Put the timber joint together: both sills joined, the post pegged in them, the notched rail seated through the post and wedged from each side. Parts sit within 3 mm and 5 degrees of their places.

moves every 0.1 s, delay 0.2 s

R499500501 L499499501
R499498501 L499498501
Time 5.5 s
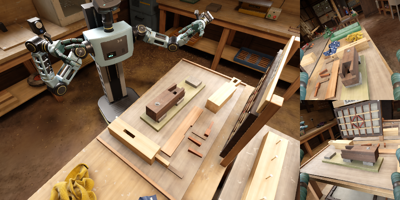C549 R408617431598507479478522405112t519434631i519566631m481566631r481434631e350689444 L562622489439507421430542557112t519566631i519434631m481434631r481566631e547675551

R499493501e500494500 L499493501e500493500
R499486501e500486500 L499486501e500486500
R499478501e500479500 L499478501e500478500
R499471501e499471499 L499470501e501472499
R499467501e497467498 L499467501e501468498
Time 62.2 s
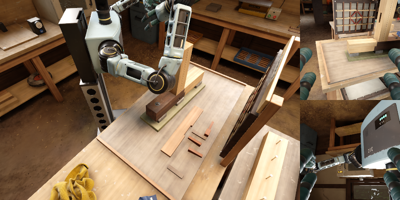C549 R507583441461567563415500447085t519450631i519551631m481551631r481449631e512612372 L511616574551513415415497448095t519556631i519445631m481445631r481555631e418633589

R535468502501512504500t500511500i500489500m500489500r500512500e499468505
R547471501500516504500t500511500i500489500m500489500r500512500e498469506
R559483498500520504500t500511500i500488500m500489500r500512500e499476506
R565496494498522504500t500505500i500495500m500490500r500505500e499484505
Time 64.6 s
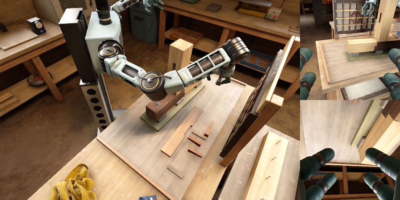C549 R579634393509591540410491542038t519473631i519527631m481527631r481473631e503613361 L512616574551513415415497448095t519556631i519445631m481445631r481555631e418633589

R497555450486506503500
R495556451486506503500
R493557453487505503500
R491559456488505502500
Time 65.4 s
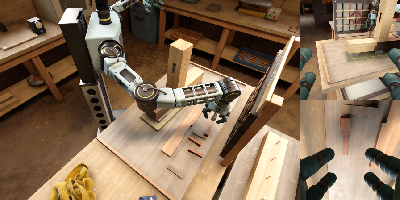C549 R577669364507599514416498554038t519473631i519527631m481527631r481473631e496621355 L511616574551513415415497448095t519556631i519445631m481445631r481555631e418633589

R497520492
hold
hold
hold
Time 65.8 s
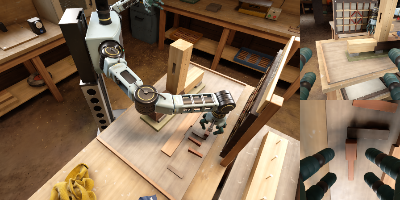C549 R575680359506599510417499555038t519473631i519527631m481527631r481473631e496623355 L512616574551513415415497448095t519556631i519445631m481445631r481555631e418633589

hold
hold
hold
R499499501
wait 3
R499501500
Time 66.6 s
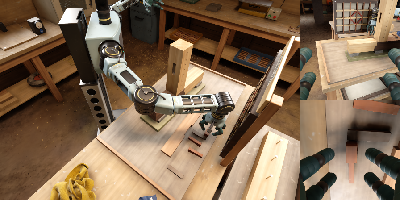C549 R575680359506599509417500555038t519473631i519527631m481527631r481473631e496623355 L512616574551513415415497448095t519556631i519445631m481445631r481555631e418633589

R499503500
R499506501499501500500
R499509501
R499512501
R498514501
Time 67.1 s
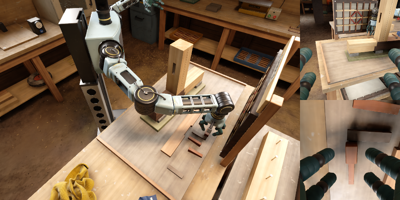C549 R575682360506599509417500556038t519473631i519527631m481527631r481473631e496623355 L512616574551513415415497448095t519556631i519445631m481445631r481555631e418633589

R499515501
R499516501
R499517501
R499517501
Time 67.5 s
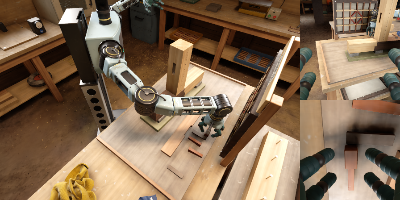C549 R575686360506600508417500556038t519473631i519527631m481527631r481473631e496625356 L512616574551513415415497448095t519556631i519445631m481445631r481555631e418633589

R499515500
R499514500
R499512500500501499500
R500511500t500506500i500494500m500495500r500506500
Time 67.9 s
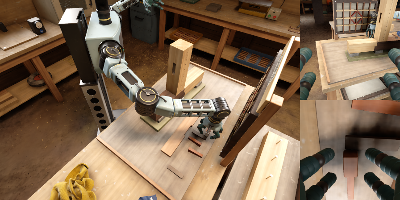C549 R575692360506600508417500556038t519473631i519527631m481527631r481473631e496626356 L512616574551513415415497448095t519556631i519445631m481445631r481555631e418633589

R499509500t500512500i500488500m500488500r500512500
R499506500500500500500i500488500
Rt500504499i500492499m500494499r500506499
R501506499t500512495i500477492m500482493r500518493
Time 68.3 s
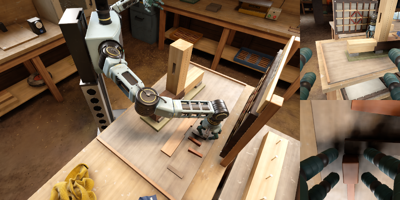C549 R575694361506599508418500557025t519483631i519523632m481519631r481482631e496627357 L511616574551513415415497448095t519556631i519445631m481445631r481555631e418633589

Rt500519491i500466484m500471485r500529485
Rt500522489i500462479m500466480r500534480
Rt500512493i500478487m500467482r500531482
Rt500506497i500489494m500475488r500524489
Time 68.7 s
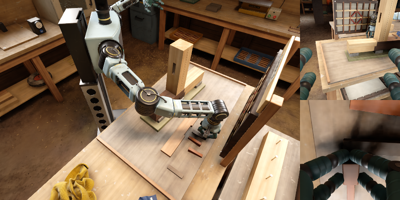C549 R575694361506599508417500556000t519494627i519504626m481517630r481485630e497627357 L511616574551513415415497448095t519556631i519445631m481445631r481555631e418633589

Rt500499500i500498499m500484494r500515494
Rt500493503i500508503m500493498r500505499
Rt500491503i500511504m500497499r500501500
hold
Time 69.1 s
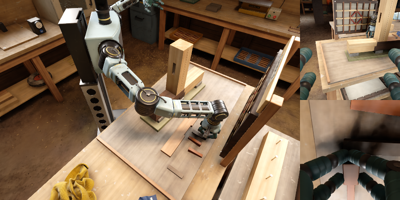C549 R575694361506599509417500556000t519491628i519505626m481518630r481485630e497627357 L511616574551513415415497448095t519556631i519445631m481445631r481555631e418633589

R500500499t500502499i500498499m500487495r500511496
R499497499t500513494i500487493m500475489r500523489
R499491499t500521489i500476485m500464480r500534480
R499483499i500477485m500465479r500534479
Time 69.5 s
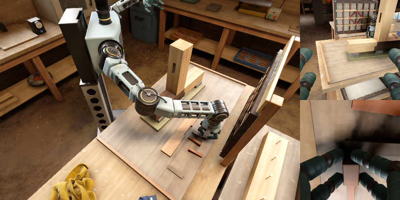C549 R576695361506599508417500556001t519489628i519506626m481517630r481485630e497627357 L512616574551513415415497448095t519556631i519445631m481445631r481555631e418633589

R499479500t500510495i500485491m500469483r500530483
R499480500t500503499i500494497m500478490r500522490
R499486500t500497501i500503501m500487495r500513495
Rt500491503i500513504m500497499r500503499
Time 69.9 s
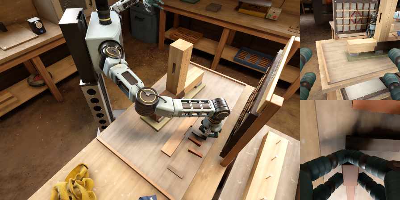C549 R576690360506599508417500556000t519492627i519503625m481516630r481484630e496626356 L511616574551513415415497448095t519556631i519445631m481445631r481555631e418633589

Rt500491503i500513504m500498499r500502499
Rt500497501i500505502m500492497r500508497
Rt500510496i500486494m500478491r500522490
Rt500521490i500471484m500466481r500534481
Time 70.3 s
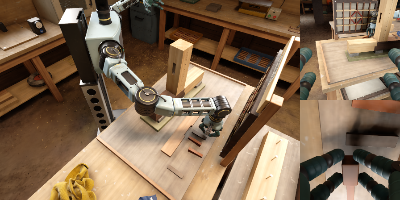C549 R576688360506599508417500556014t519484629i519514628m481518630r481483630e496625356 L512616574551513415415497448095t519556631i519445631m481445631r481555631e418633589

Rt500520490i500471482m500463478r500536478
Rt500513493i500481487m500465479r500535479
R498499500500499500500t500507497i500490494m500473486r500527486
R498499502500497500500t500501500i500499499m500482492r500518492
R497498504500494500500t500494502i500508503m500491497r500509497
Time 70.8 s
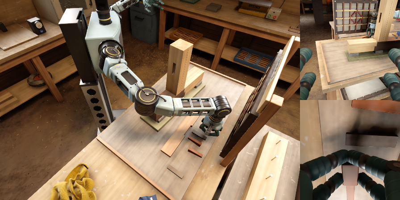C549 R576688360506599508417500556000t519493626i519503624m481516630r481485630e496625356 L512616574551513415415497448095t519556631i519445631m481445631r481555631e418633589

R496497508500489500500t500490504i500514505m500498500r500502500
R495496511500484500500t500491503
R494495514499480500500t500502499i500497498m500485494r500515494
R494495516499477500500t500516492i500479488m500472485r500528485
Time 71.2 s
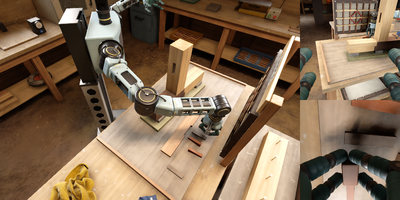C549 R575687362505600508414500550009t519486629i519511628m481518631r481483631e496625356 L512616574551513415415497448095t519556631i519445631m481445631r481555631e418633589

R493495517500476500500t500523488i500468480m500463477r500537477
R493495517500475501500t500517491i500475484r500536477
R493494517500475501500t500510495i500485491m500468481r500533481
R493494517500475501500t500504498i500493496m500476488r500525487
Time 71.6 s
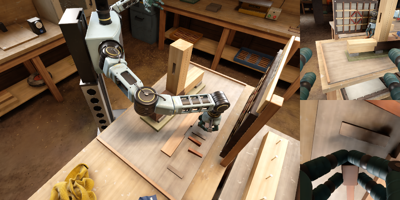C549 R573686367503600509404500528000t519493626i519503623m481516630r481484630e495625355 L512616574551513415415497448095t519556631i519445631m481445631r481555631e418633589

R493494518501475500500t500498501i500502501m500485494r500516493
R493495518501475500500t500492504i500511505m500494498r500506498
R493495517501475500500t500490504i500514505m500498499r500502499
R493495517501475500500t500496502i500506503m500492497r500508497
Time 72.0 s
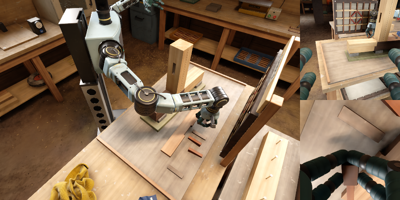C549 R571684372500600509400500502000t519491627i519504624m481517630r481484630e496624356 L512616574551513415415497448095t519556631i519445631m481445631r481555631e418633589

R493494517501475500500t500510496i500487494m500477490r500523490
R493494517502475500500t500521489i500471483m500465480r500535479
R493494517502475501500t500520489i500472482m500464478r500536477
R492495517502475501500t500511494i500484490m500467481r500533481
